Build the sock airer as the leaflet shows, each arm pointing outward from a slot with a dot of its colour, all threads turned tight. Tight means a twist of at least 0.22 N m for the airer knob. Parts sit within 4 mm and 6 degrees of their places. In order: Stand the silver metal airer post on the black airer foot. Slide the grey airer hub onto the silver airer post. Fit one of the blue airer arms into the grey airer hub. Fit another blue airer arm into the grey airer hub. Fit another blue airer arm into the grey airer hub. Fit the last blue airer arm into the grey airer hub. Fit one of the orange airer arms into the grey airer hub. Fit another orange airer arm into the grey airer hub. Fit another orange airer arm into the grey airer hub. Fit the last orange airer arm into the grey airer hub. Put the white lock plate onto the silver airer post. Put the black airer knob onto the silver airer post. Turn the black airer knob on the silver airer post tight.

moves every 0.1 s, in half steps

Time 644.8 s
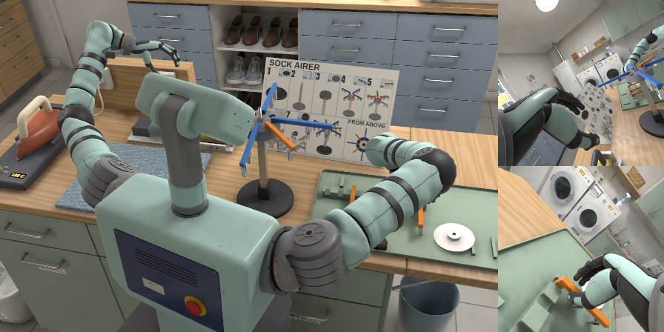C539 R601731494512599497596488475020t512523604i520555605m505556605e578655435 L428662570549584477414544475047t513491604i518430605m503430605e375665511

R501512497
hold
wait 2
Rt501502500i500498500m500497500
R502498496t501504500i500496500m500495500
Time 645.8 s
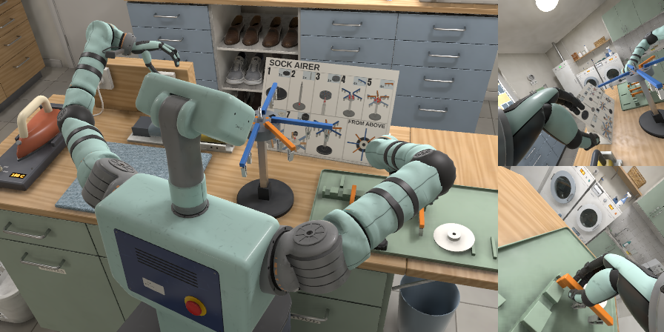C539 R601733494512599498596488475011t513527604i520551605m505550606e578656435 L428662570549584477414544475047t513491604i518430605m503430605e375665511

Rt502520492i499491496m500491495
Rt503528486i498486494m499486493
R501494497t503525488i497487495m499487494
R501480497t503525488i497487495
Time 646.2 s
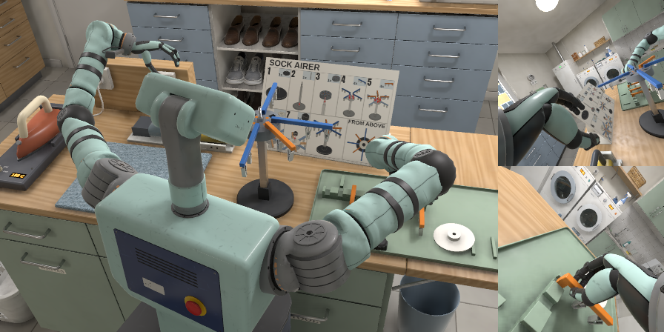C539 R601732494512599498596488475006t513531603i520549605m504549605e578656435 L428662570549584477414544475047t513491604i518430605m503430605e375665511

R501460497
R499438496t503522490i498487495
R499418496500498500500t502520491i498489496m500489495
R493398500498492501500t502518492i498490496m500490495
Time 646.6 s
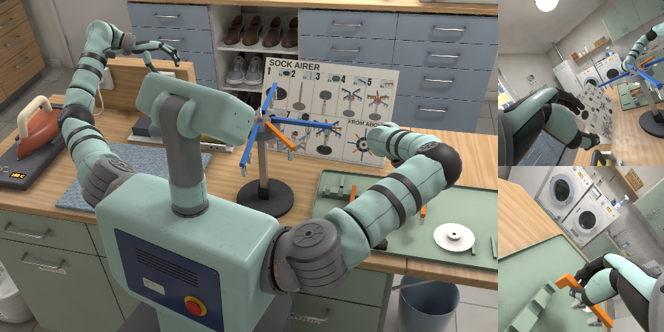C539 R601720494512599498596488476006t513530604i519550605m504549605e579649432 L428662570549584477414544475047t513491604i518430605m503430605e375665511

R482384502498484501500t501517493m500491496
R464392507499466503500t501516494i499491497m501492496
R446408512499452503500t501515494
R441416516499446503500i499492497
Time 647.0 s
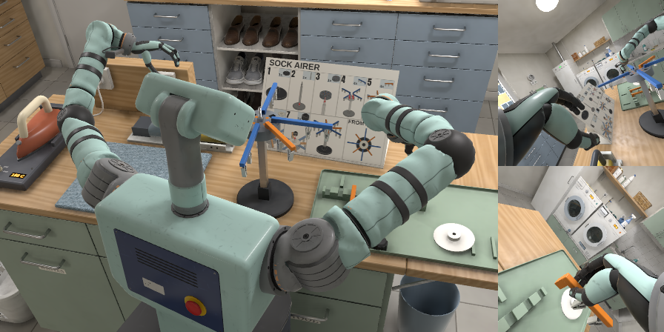C539 R593698497511599500599489500007t513530604i519549605m506549605e580637425 L428662570549584477414544475047t513491604i518430605m503430605e375665511

R441418516498444504500t501514495m499493497
R441420516498444504500i499493497
R439420517498444504500t501515494
R436424516498442504500t501516494
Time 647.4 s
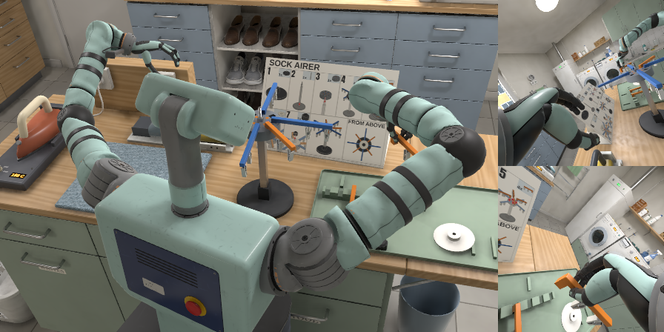C539 R579680501508600503591491541007t513530604i520549605m505549605e580631419 L428662570549584477414544475047t513491604i518430605m503430605e375665511

R435430517498442504500t502517493i499492497m500491496
R430438518497444502500t502519492i498490496m500490495
R427444520497444502500t502520492
R423450522497444502500m499489495
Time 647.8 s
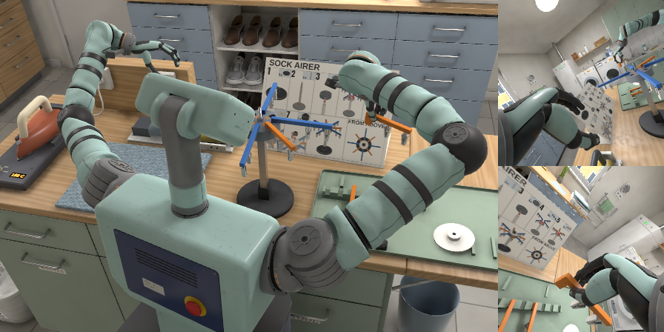C539 R564666505506600503565494576007t513530604i519549605m506549605e579628418 L428662570549584477414544475047t513491604i518430605m503430605e375665511

R420456524497444502500
R417462524497442502500
R415470523497442502500t502519493i499490497m498490496
R408478525497444502500
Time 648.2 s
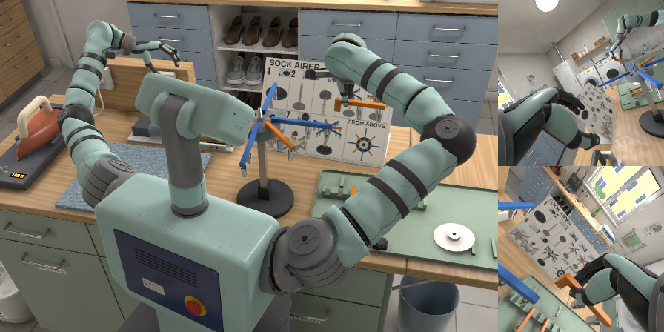C539 R545658510505600502527497596007t513530604i519549605m506549605e576628424 L428662570549584477414544475047t513491604i518430605m503430605e375665511

R407484526497444502500t501517493i499491497m499491495
R405488527498444501500t501515494i499492497m500492496
R404492528498444501500t501513495i499493497m500493496
R404492528497444499500t501512496i499494498m500494497
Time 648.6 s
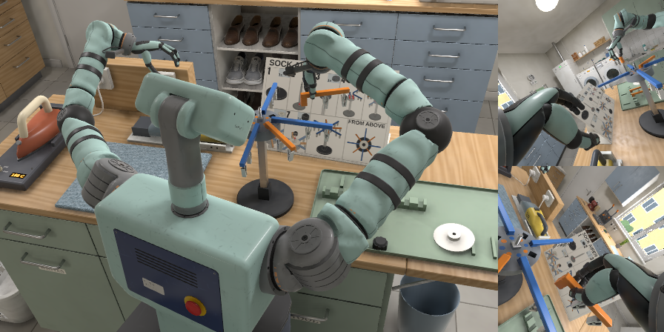C539 R524656517504600501484500599007t513529604i520549605m505549605e569631436 L428662570549584477414543475047t513491604i518430605m503430605e375665511

R408494525497448499500
R424510519500456500500t501513495
R442526514500466500500
R468532507500480500500
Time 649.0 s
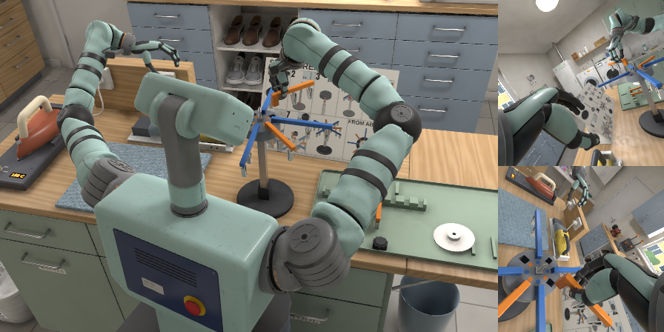C539 R507658522505600501452502588007t513529604i520549605m505549605e561635446 L427662570549584477414544475047t513491604i518430605m503430605e375665511

R490528499t501515495i499493498m500492497
R499514496t501516494i499492497m500492496
hold
Rt501515494
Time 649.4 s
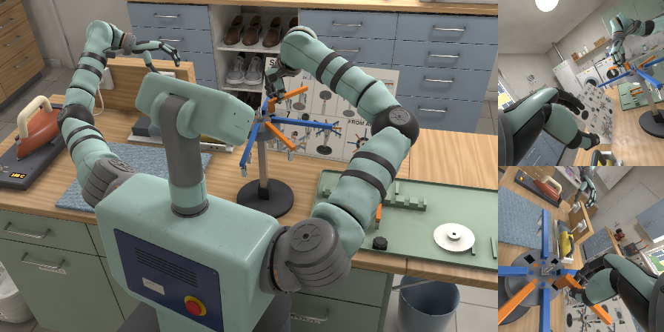C539 R505662522505600501450502586007t513530604i520549605m506549605e561638447 L428662570549584477414543475047t513491604i518430605m503430605e375665511

Rt501515495i498493498
Rt501514495i498494498
hold
Rm499493497
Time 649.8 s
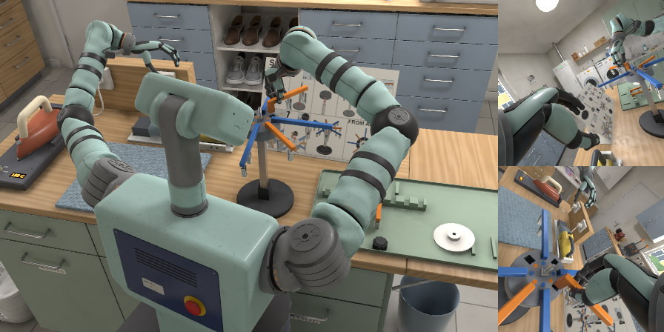C539 R505662522505600501450502586007t513529604i520549605m506549605e561638447 L427662570549584477414544475047t513491604i518430605m503430605e375665511

Rt501513495
hold
hold
R503502498502498503500t501514495
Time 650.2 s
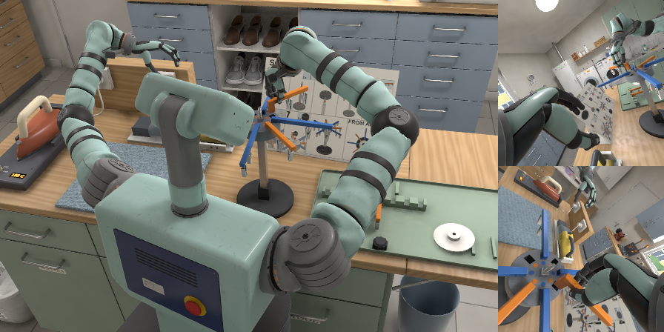C539 R505662522505600501450502586007t513529604i519549605m506549605e561638447 L428662570549584477414544475047t513491604i518430605m503430605e375665511

R506508498507498507500t501515495
R506512498507498507500i499493497m499492496
R505512497504498507500
R502512496503500505500
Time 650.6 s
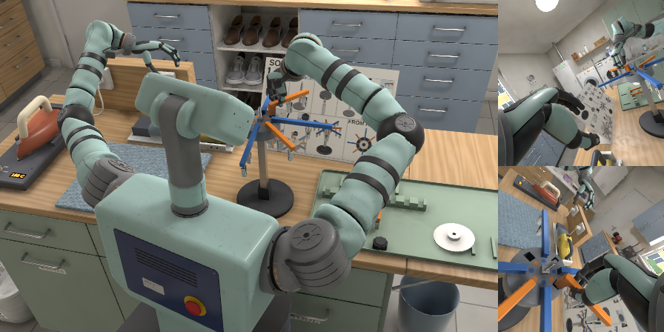C539 R506665523500600505448496586007t513529604i520549605m505549605e564642446 L428662570549584477414544475047t513491604i518430605m503430605e375665511

R501512497
R501516497t502516494
R501518497
R501520497
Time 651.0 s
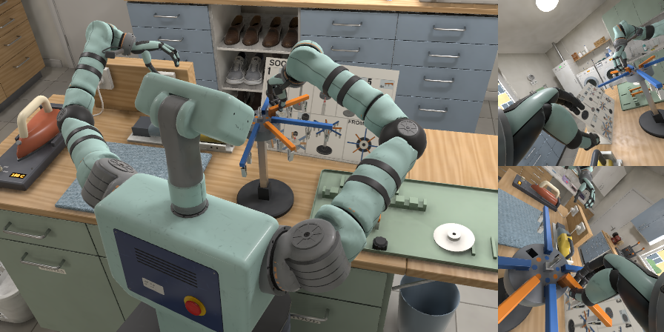C539 R506669523499600506449495586007t513529604i520549605m505549605e565645446 L427662570549584477414544475047t513491604i518430605m503430605e375665511

R501518497i499492497
R501508494
hold
R501498497
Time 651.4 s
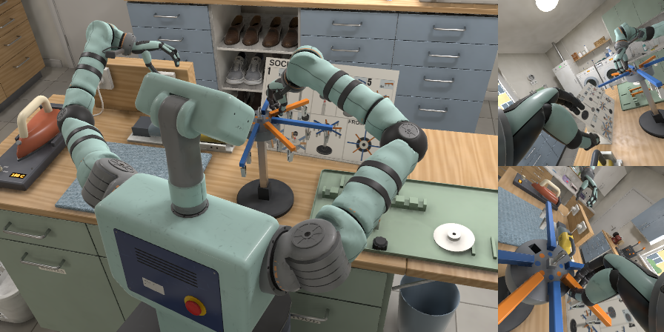C539 R506672523499600506449495586007t513529604i520549605m505549605e566646446 L428662570549584477414544475047t513491604i518430605m503430605e375665511

hold
hold
Rt501514495i499494498m500493497
R499496496t500506498i500497499m500497499
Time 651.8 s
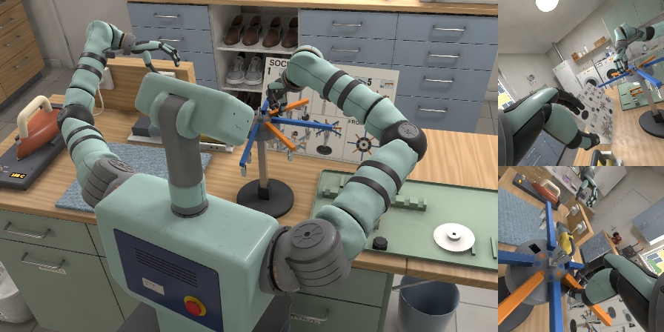C539 R506672523499600506449495586007t513529604i520549605m505549605e566646446 L428662570549584477414544475047t513491604i518430605m503430605e375665511

Rt500499500i500501500m500501500
R502496496t500499500
R502494496t500499500i500502500m500502500
R502490496t500498500i500502500m500502500
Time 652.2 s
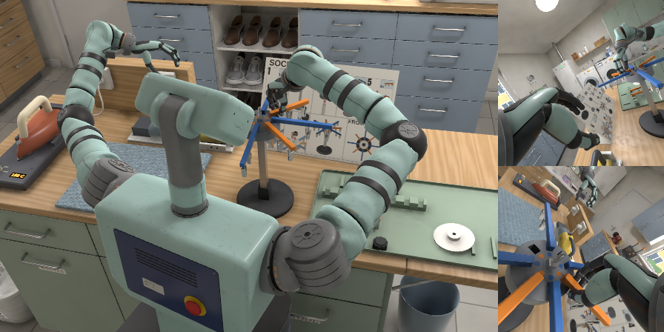C539 R506671523499600506449495586012t513527604i520551605m505551605e566646446 L428662570549584477414544475047t513491604i518430605m503430605e375665511

R504474495500498500500t500497500i500504500m500503500
R512458492i500503500m500503500
R542452484500492500500t500498500m500503500
R574456474499484498500t500498500i500502500
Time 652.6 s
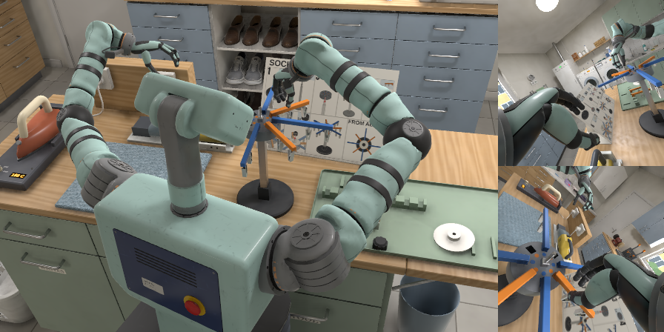C539 R512663521499600505445495583018t513524604i520554605m505555605e567643444 L427662570549584477414544475047t513491604i518430605m503430605e375665511

R602470466497480499500
R618486460498476501500
R619512459497472499500
R614538462497472499500
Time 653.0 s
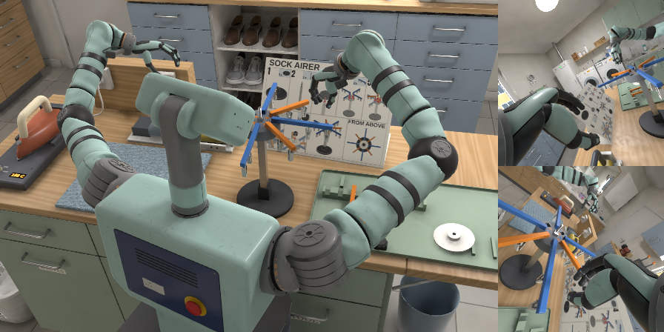C539 R537663513498600504430496571020t512523604i520556605m505555605e577648434 L428662570549584477414544475047t513491604i518430605m503430605e375666511

R600564467497470499500
R588584470496470498500
R576598473496472498500
R567606477498472497500
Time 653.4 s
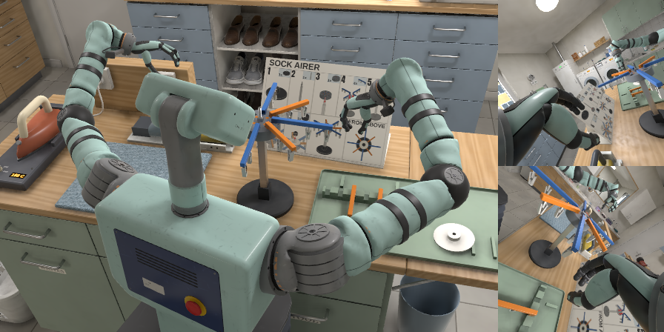C539 R556683508498600502416498554020t512523604i520556605m505555605e583660428 L428662570549584477414544475047t513491604i518430605m503430605e375665511

R560610479499474498500
R553612479499474498500
R550612481498476497500
R547608483498478497500
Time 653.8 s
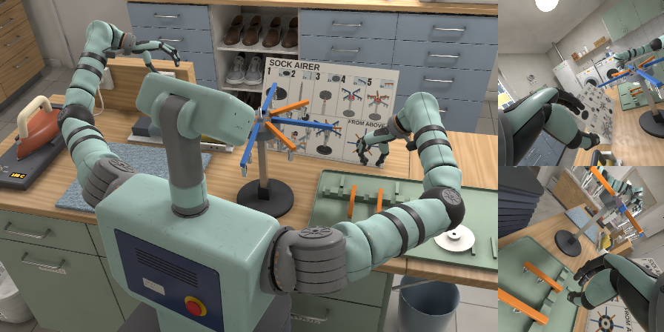C539 R568708504499600501407499537020t512523604i520556605m505555605e583673427 L428662570549584477414544475047t513491604i518430605m503430605e375665511

R538594484499480498500
R530576487499484498500
R522552490499488498500
R514532493501492497500
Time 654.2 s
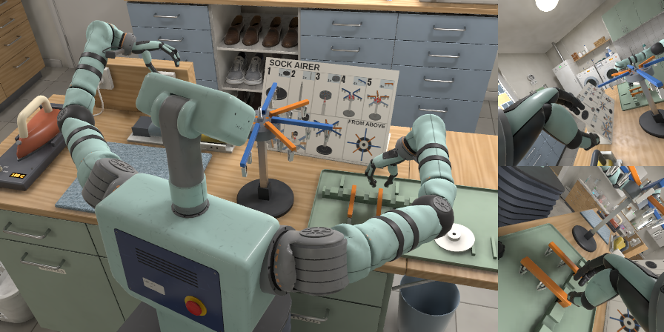C539 R574723503499600500403499526020t512523604i520556605m505555605e580681429 L428662570549584477414543475047t513491604i518430605m503430605e375665511

R506514494
hold
hold
R501496497
hold
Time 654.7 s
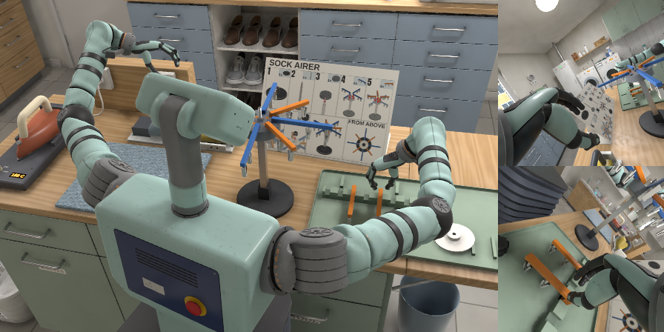C539 R575725502500600500403500525020t512523604i520556605m505555605e579682429 L428662570549584477414544475047t513491604i518430605m503430605e375665511

hold
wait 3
R501506497
R499516498498500501500
R498524497
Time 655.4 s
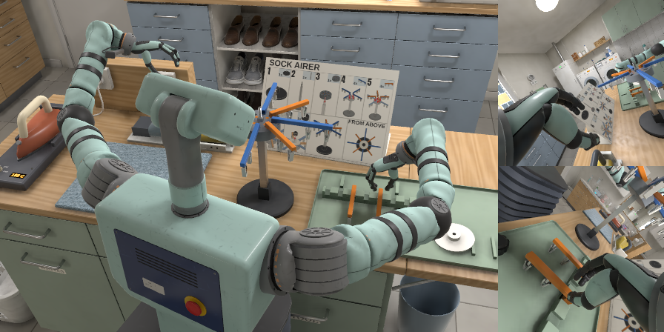C539 R574727502500600500403500526020t512523604i520556605m505555605e579683430 L428662570549584477414544475047t513491604i518430605m503430605e375665511

R498528497
R501524497
R501516497
R499508496
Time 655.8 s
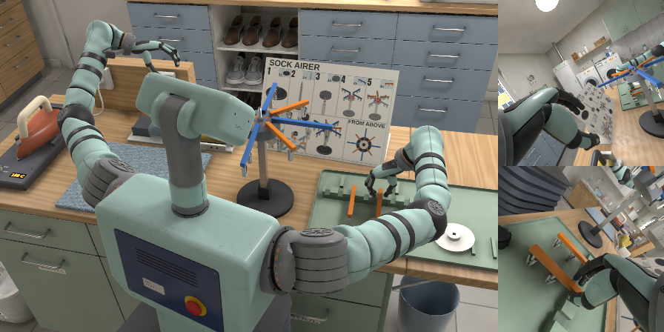C539 R574732502500600499403500525020t512523604i520556605m505555605e577685430 L428662570549584477414544475047t513491604i518430605m503430605e375665511

hold
hold
hold
Rt500505500i500496500m500495500
hold
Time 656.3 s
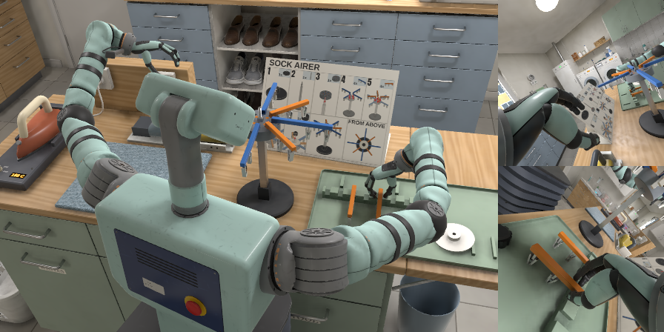C539 R574733502500600499403500525016t512525604i520554605m505553605e577686430 L428662570549584477414544475047t513491604i518430605m503430605e375665511

Ri500496500m500495500
Rt500504500i500496500m500497500
Rt501506498i499498499m500497498
Rt502517493i498493497m499491495
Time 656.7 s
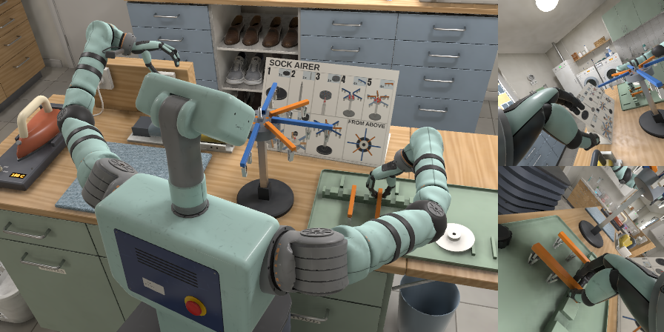C539 R574733502500600499403500525009t513529604i520551605m505550605e577686430 L428662570549584477414544475047t513491604i518430605m503430605e375665511

Rt503527487i498488495m499487493
Rt503527487i498487495m499486493
R501488497t503526487i498486495
R501470497t503527486i497486494m499485492
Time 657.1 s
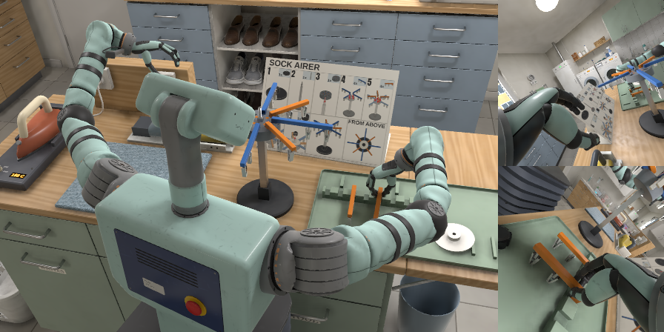C539 R574731502500600499403500525006t513531603i520550605m506549604e578685430 L428662570549584477414544475047t513491604i518430605m503430605e375665511

R499450498t503526487i498487495m499486493
R499430498t502524489i498488495m499487494
R498410497500502500500t502522490i499489496m498488495
R495390496t502520491i498491496m497489495e513440501
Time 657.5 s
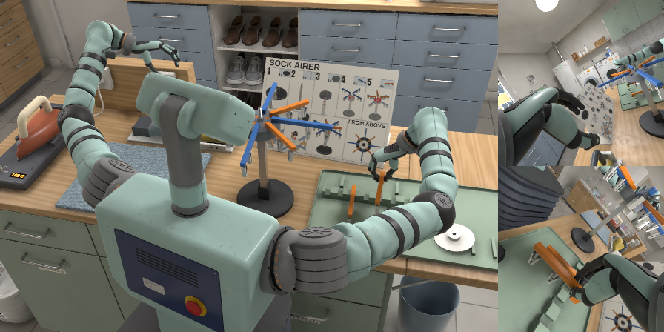C539 R574715503500600500404500526006t513531603i520550605m505549605e580679429 L428662570549584477414544475047t513491604i518430605m503430605e375665511

R484380498501506502500t501518492m499490495
R471378500501514502500t501517493i499492497m500491495
R461380499498518501500t501516494
R457382500498520501500m499491496
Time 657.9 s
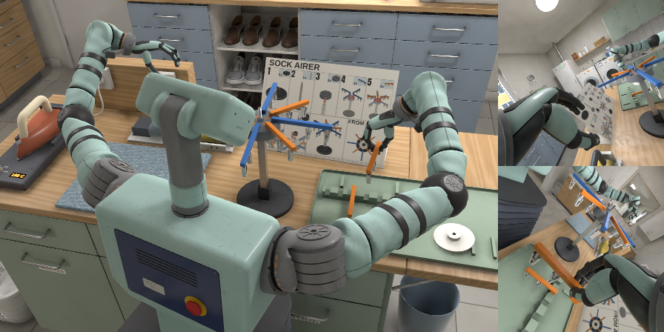C539 R567688503500600499407500537007t513530604i520550605m505549605e583665428 L428662570549584477414544475047t513491604i518430605m503430605e375666511

R455382501499522503500t501517493
R453384502499522503500
R445390503498522501500t501518492
R432396502500522500500t501519492i498491497m500490495
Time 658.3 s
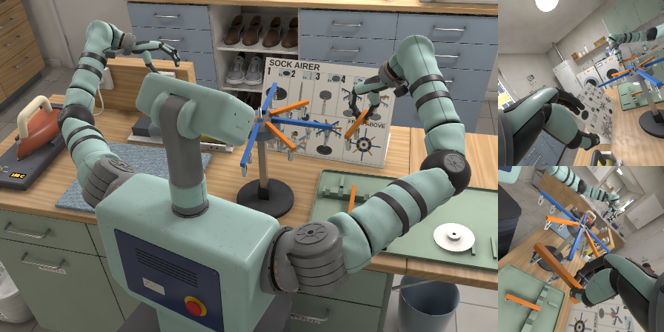C539 R556664504500600499415501552007t513530603i520550605m505549605e581651429 L428662570549584477414543475047t513491604i518430605m503430605e375666511

R417410502501524502500t502520492m500489495
R402424505499524503500
R392442507499524503500t501519492i499490496
R385462507501524502500
